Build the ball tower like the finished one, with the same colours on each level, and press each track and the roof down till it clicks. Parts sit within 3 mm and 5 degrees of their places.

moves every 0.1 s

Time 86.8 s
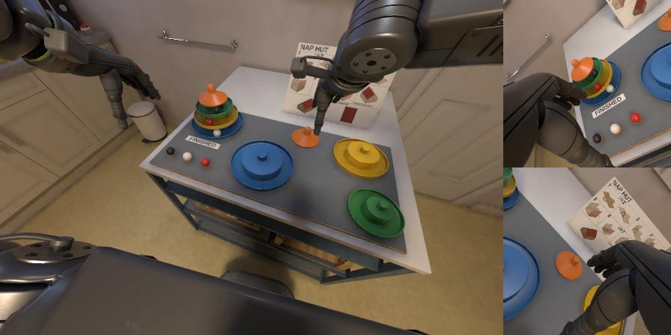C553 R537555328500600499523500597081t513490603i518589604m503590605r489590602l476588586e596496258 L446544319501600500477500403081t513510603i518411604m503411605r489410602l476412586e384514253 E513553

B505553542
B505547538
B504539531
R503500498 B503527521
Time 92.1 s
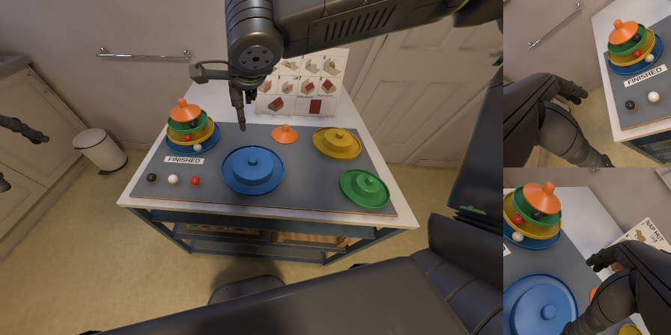C552 R492555334500600500480500598081t513489603i520589604m505590605r492534555l482533551e571496297 L409547292507600503525501403081t513511603i520411604m505411605r492466556l482468550e379520201 E489552

L475526517504492490500
L477534521504492489500e485542510
L482543526503493489500e485546519
L490550532501495490500e484550528
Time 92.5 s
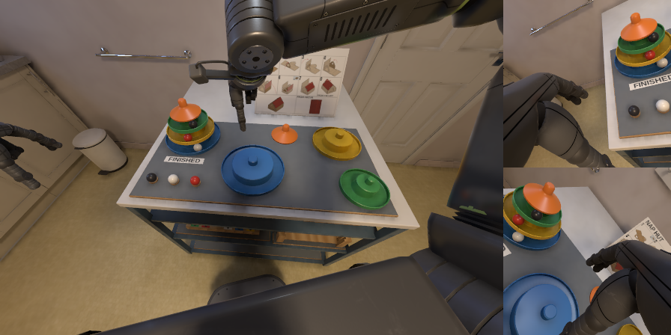C552 R492555334500600500480500598081t513489603i520589604m505590605r492534555l482533551e571496297 L401560300521597508534501406081t513511603i520411604m505411605r492466556l482468550e374533205 E489552

L500556537500498491500e488548537
Re500501501 L512559541499500494500e491546545
L524560542498503497500e495542551
L534557542498506501500e500532557
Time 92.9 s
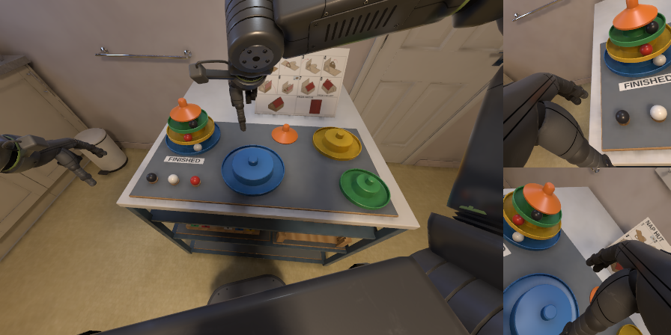C552 R493555334500600500480500598081t513489603i520589604m505590605r492534555l482533551e571496296 L405580314528596505533496406081t513511603i520411604m505411605r492466556l482468550e370550219 E489552

L541554539498508505500e504523558
L544550535498510509500e507515557
L543544530499511511500e510507555
L540538525500512513500e512501551
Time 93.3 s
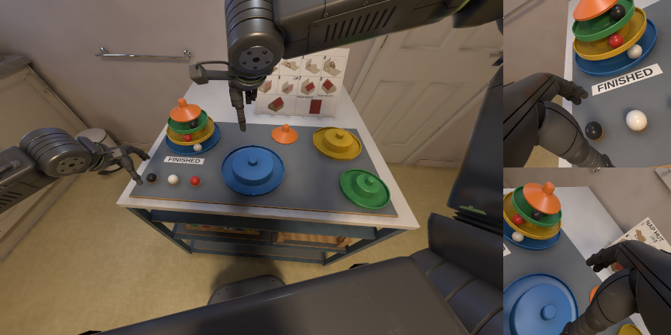C552 R492555334500600500480500598081t513489603i520589604m505590605r492534555l482533551e571496296 L419598326519598500522496402081t513511603i520411604m505411605r492466556l482468550e372556238 E489552

L534532520501511513500e513497545
L527525516501510513500e513494539
L520519512501508512500e511492531
L514513508501506509500e510493524
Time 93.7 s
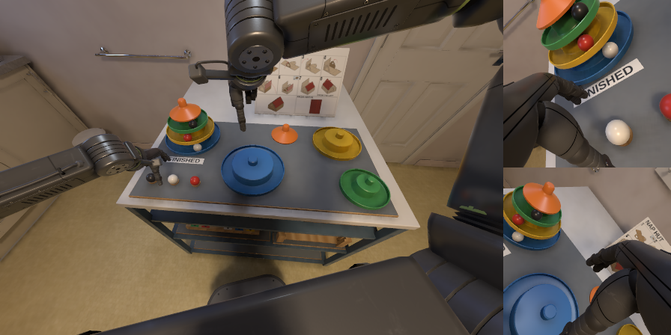C552 R492555334500600500480500598081t513489603i520589604m505590605r492534555l482533551e571496296 L428607332504600499510499401081t513511603i520411604m505411605r492466556l482468550e376554252 E489552

L509508504501504506500e505495513
hold
L501501500501501501500
hold
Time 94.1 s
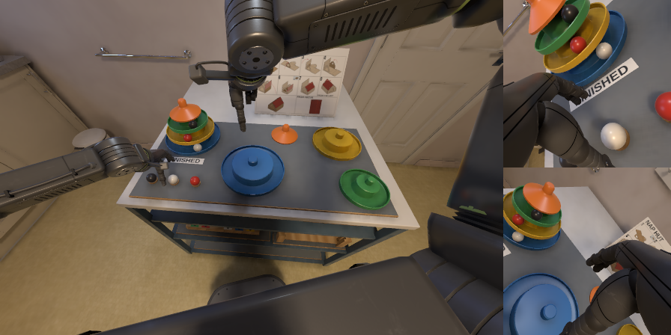C552 R492555334500600500480500598081t513489603i520589604m505590605r492534555l482533551e571496296 L429609333500600500508500400081t513511603i520411604m505411605r492466556l482468550e378553256 E489552

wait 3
L501499499
L502498498
hold
hold
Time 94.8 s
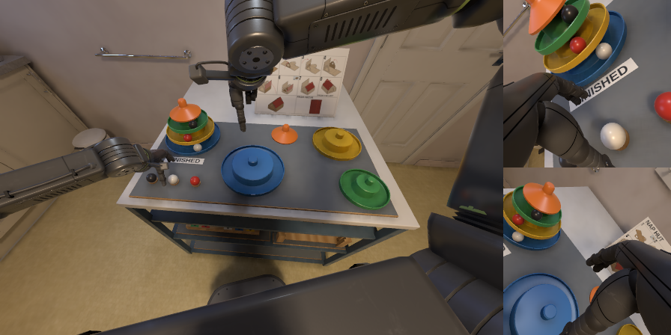C552 R492555334500600500480500598081t513489603i520589604m505590605r492534555l482533551e571496296 L429609333500600500508500400081t513511603i520411604m505411605r492466556l482468550e378553256 E489552

hold
L501503500t500499500i500504501m500502500
L501508500500500501500t500493501i500510501m500507500
L500512500t500489501i500514501m500512500
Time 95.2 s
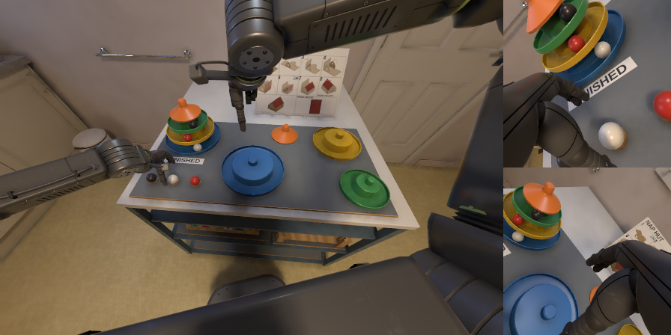C552 R492555334500600500480500598081t513489603i520589604m505590605r492534555l482533551e571496296 L429611333500600500508500400078t513507604i520418606m505415605r492466556l482468550e378554256 E489552

L500513499t500485501i500512500m500512500
L500515499i500504500m500511500
L501516499t500495500i500504500m500505500
L501516500t500497500i500501500m500501500
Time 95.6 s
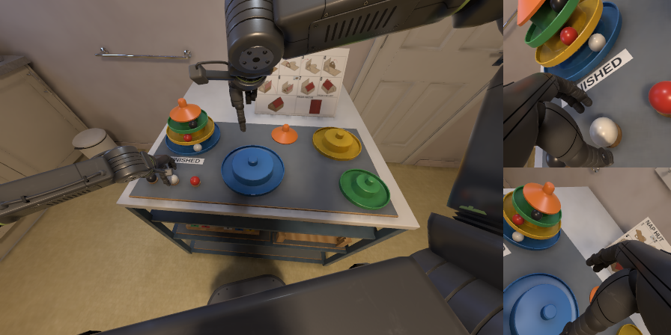C552 R492555334500600500480500598081t513489603i520589604m505590605r492534555l482533551e571496296 L429616333500600500507500400056t513495605i520427606m505426605r492466556l482468550e378556256 E489552

L501514499t500490500i500506500m500503500r500500499l500499499
L500511499t500499500i500501500m500502500l501500500
L501508499t500492500i500504500m500505500l501500499
Lt500504500i500498500m500501500l501500500
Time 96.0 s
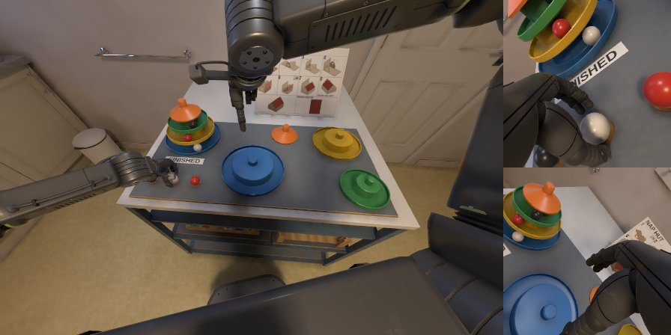C552 R492555334500600500480500598081t513489603i520589604m505590605r492534555l482533551e571496296 L429620333500600500508500400047t513489605i520430605m505429605r492466555l482467550e379558257 E489552

L501502499
Lm500498500r500500501l500500501
hold
Lm500499500
R502500499t500503501i500495501m500497500 Lt500498500i500502500m500503500
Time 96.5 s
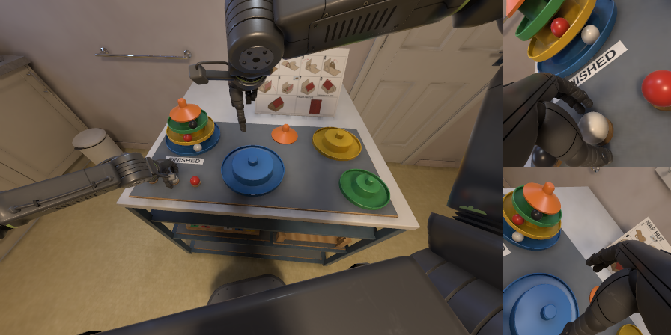C552 R492555334500600500480500598081t513489603i520589604m505590605r492534555l482533551e571496296 L429621333500600500508500400053t513493605i520428606m505428605r492466556l482467550e379559257 E489552

R507501502t500508501i500489501m500492500 Lt500492500i500508500m500509500
R514504506500501500500t500511501i500486501m500488500 L500500499t500489500i500511500m500512500
R527509513t500512500i500488500m500488500 L500500500500500499500t500489500i500511500m500512500
R539513519500502500500t500511500i500496500m500489500 L501499500t500490500i500511500m500505500
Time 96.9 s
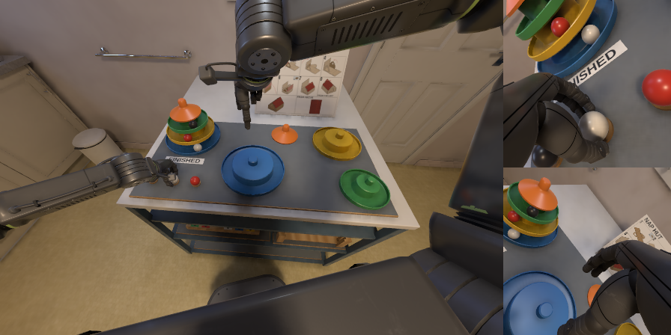C552 R497556336500600500481500598064t513500605i520575606m505578605r492534555l482533551e575498297 L429621333500600500508500400033t513484605i520438606m505439605r492466556l482467550e379559257 E489552

R549517523500503500500t500505500i500496500m500495500e536519497 L501492499t500497500i500506500m500505500
R554519526500504500500t500503500i501500500m500499500e538521494 L503483500500501500500t500499499i500501499m500501499
R556519526500505500500t500506500i500497500m500499500r500500499l501500499e537523493 L508472502500502501500t501494498i500503499m500503499r500500498l500500499
R555520526501505500500t500502500i500499500m500498500r500501500 L516464505500504500500t501490498m500503499l500500498
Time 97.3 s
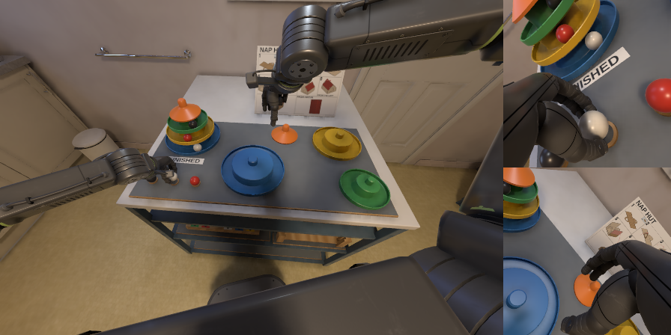C552 R514563345500600499485501599054t513507604i520572606m505574605r492534555l482532551e588506295 L430616333500600500507500400029t513483605i520441605m505442605r492466556l482467550e379557257 E489552

R555520527501506500500t500504500i500498500m500497500e536534495 L529464510500506500500t501491498i499504499r500500497l501500498e510484522
R556521527501506499500t500499500m500498500r500500501 L542471515500508500500i499505499m500504499l501500498e518488532
R556521527500506499500e531537494 L553482520500510500500i499506499r500500498l501500498e526492541
R556521526500506500500e528535492 L560491522500511500500r500500498l500500498
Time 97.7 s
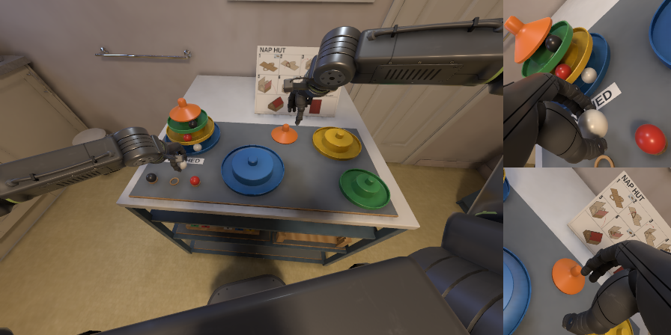C552 R534570355500600500492500600050t513509605i520571606m505571605r492534556l482533550e601517292 L443606338500600500498500400028t513482604i520441605m505442605r492466553l483467548e384552266 E489552

R555521525500507500500e524532491 L562499523500512500500
R555521525501507500500e521532491 L562506522500511500500r500500498l500500498
R555521525501506499500 L559513521501510500500
R555522525501506499500 L554517519501508499500t501491499r500500498l500499498
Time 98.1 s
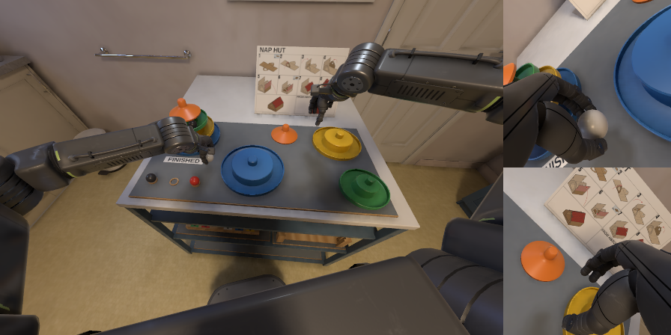C552 R553578364500600500500500600050t513508605i520571606m505571605r492534556l482532550e609529288 L464607347499600499484499401028t513482604i520441606m505442605r492466551l482467546e398554281 E489552

R554522525501506499500 L540518514501506499500
R553523525500506500500 L525516508
R552524524501505500500 L511510503r500499499l500499499
R551525523501505500500 L503505500
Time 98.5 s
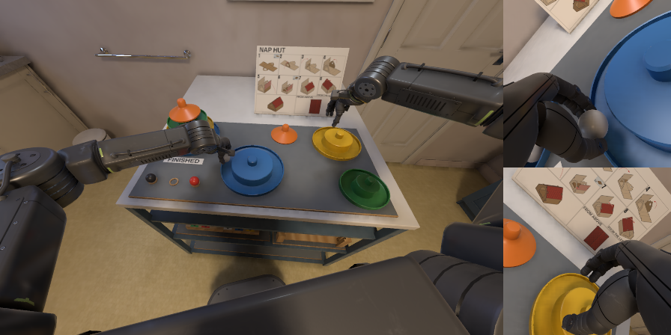C552 R572587373499600499507501600050t513508605i520571606m505571605r492534556l482532550e612535286 L475613351500600500479500402028t513482605i520441606m505442605r492466549l482466544e406558287 E489552

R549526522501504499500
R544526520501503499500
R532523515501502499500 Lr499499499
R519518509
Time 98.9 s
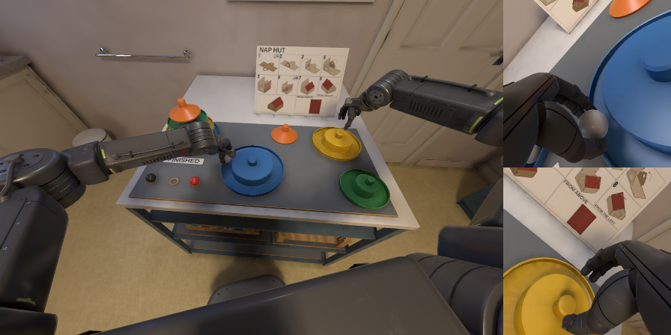C552 R589596381500600500511500599050t513508605i520571606m505571605r492534556l482532550e612539287 L476613351500600500479500402028t513482605i520441606m505442605r492465549l482466544e406558287 E489552

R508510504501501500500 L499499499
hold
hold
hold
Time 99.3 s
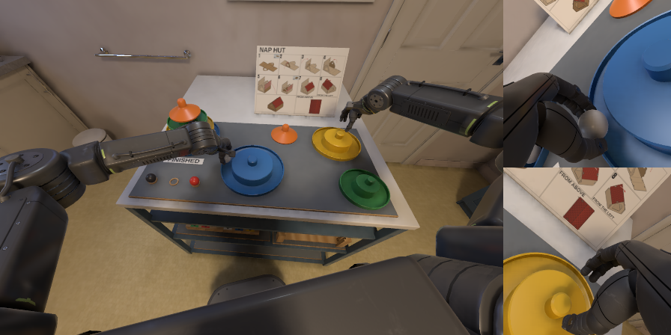C552 R591599382500600500511500599050t513508605i520571606m505571605r492534556l482532550e612540288 L476613351500600500479500402028t513482605i520441606m505442605r491465548l482466544e407558287 E489552

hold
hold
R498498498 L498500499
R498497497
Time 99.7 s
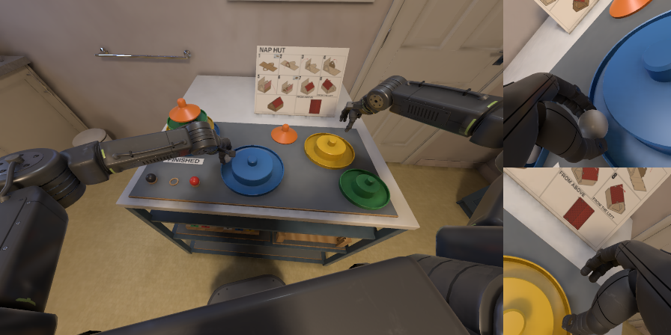C552 R591599382500600500511500599050t513508605i520571606m505571605r492534556l482532550e612540288 L475613351500600500479500402028t513482605i520441606m505442605r491465548l482466544e406558287 E489552

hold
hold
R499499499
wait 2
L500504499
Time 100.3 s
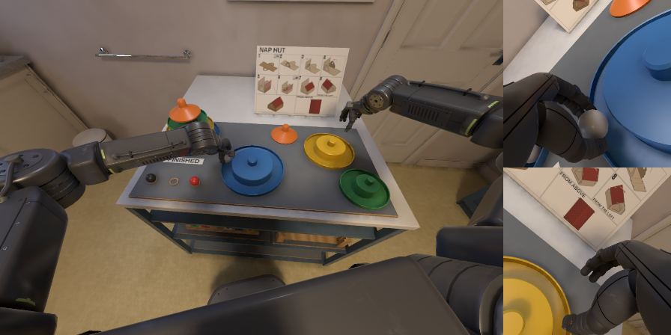C552 R591599382500600500512500599050t513508605i520571606m505571605r492534556l482532550e612540288 L475613351500600500479500402028t513482605i520441606m505442605r491465548l482466544e406558287 E489552

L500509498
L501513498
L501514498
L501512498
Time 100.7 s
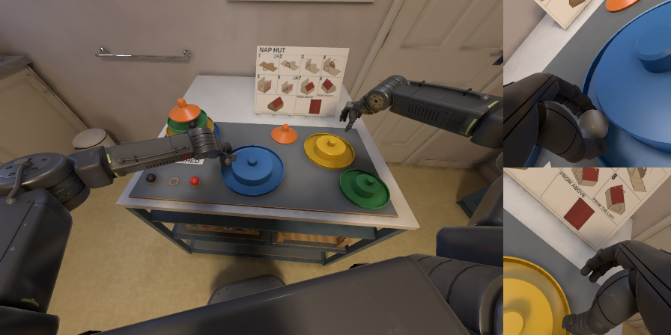C552 R591599382500600500512500599050t513508605i520571606m505571605r492534556l482532550e612540288 L476618351500600500479500402028t513482605i520441606m505442605r491465548l482466544e407561287 E489552

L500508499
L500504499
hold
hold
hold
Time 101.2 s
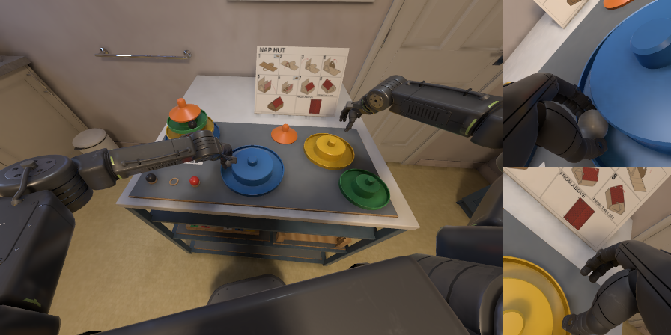C552 R591599382500600500512500599050t513508605i520571606m505571605r492534556l482532550e612540288 L476620351500600500479500402028t513482605i520441606m505442605r491465548l482466544e408562287 E489552

R494496493500499500500 L499499499t501495499i500503499m500502499
R487494486500498500500 L499498499t500499500i500501500m500501500
R477493476500495499500 Lt500501500i500499500m500499500
R470494469499493499500 L499497498t500502500i500498500m500498500
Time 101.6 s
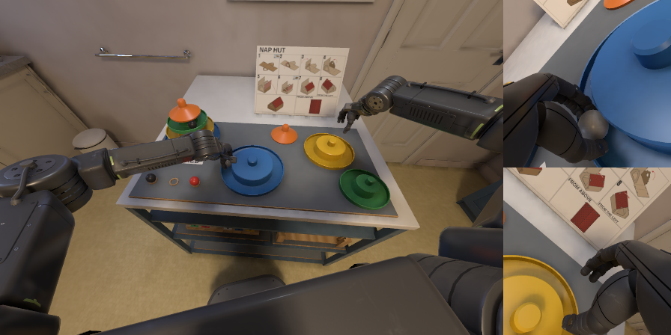C552 R586598377500600500508500600050t513508605i520571606m505571605r492534556l482532550e613540285 L476619351500600500479500402030t513483605i520440606m505442605r491465548l482466544e407562287 E489552

R473499471499493500500 L499493499t500502500i500497500m500497500
R480504479499495500500 L499486499t500503500i500497500m500497500e500490502
R489505488 L497479497t500507500i500492500m500491500r500500501l500500501
L492474494t500509500i500490500m500489500
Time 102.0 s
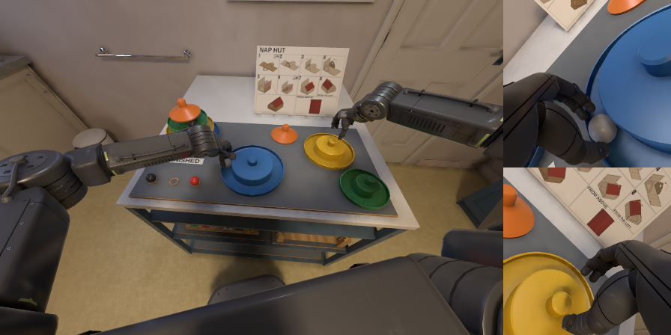C552 R579599370501600500502500600050t513508605i520571606m505571605r492534556l482532550e616541282 L475614350500600500479500402041t513488605i520434606m506435605r491465548l482466544e407559287 E489552

L480475485500498500500t500507500r500501505l500501504
L467479476500495500500r500500504
L458485469500493500500r500501503l500500503
L453489465500492500500r500500502l500500501e462492467
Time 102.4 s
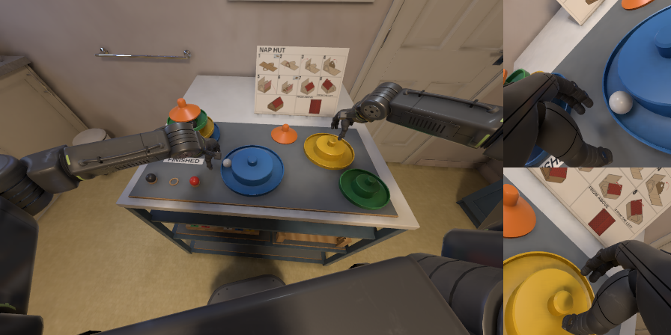C552 R579599370500600499502501600050t513508605i520571606m505571605r492534556l482532550e616541282 L464607342500600501485501401052t513493605i520428606m506429605r491465553l481466548e397555281 E489552

L452493465500492501500l500500501e463492464
L456498468499493501500r500500502e468495465
L467504475499495500500l501500501e477499472
L478507483499497500500
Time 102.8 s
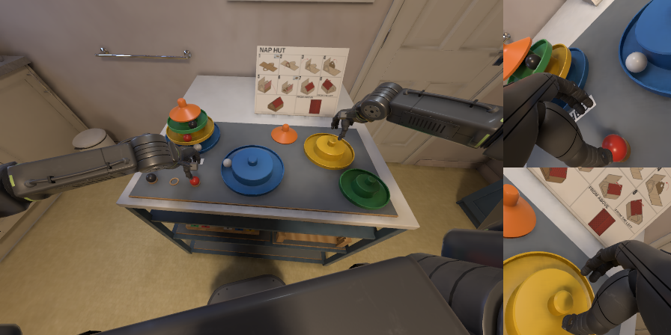C552 R579599370501600499502501600050t513508605i520571606m505571605r492534556l482532550e616541282 L450607333500600501492501400053t513494605i520428606m506429605r491466555l482466549e386553269 E489552

L489506491
Lr500501501l500500501
hold
L499500499l500501501
hold
R500500499
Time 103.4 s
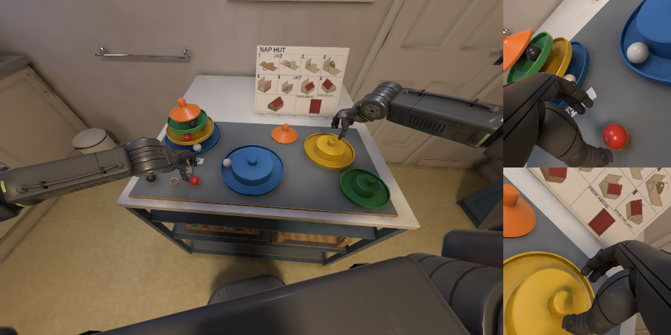C552 R579598370501600499502501600050t513508605i520571606m505571605r492534556l482532550e616541282 L449608331500600500493500400053t513494605i520428606m506429605r491467556l482467550e384554266 E489552

R500506499501500501500
R500514499
R500523499
R499528499
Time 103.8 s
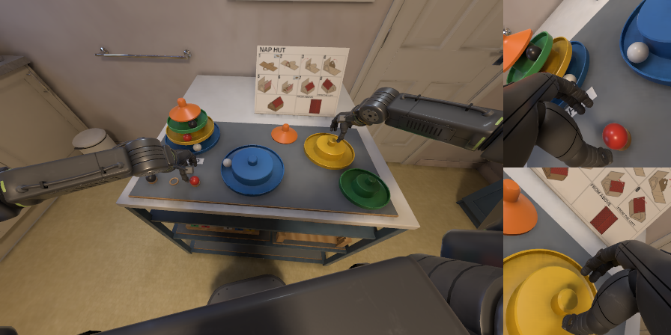C552 R579603370500600500502500600050t513508605i520571606m505571605r492534556l482532550e616543282 L448608331500600500493500400053t513494605i520428606m506429605r491467556l482467550e384554266 E489552

R499526499
R499519499
R500510499
hold
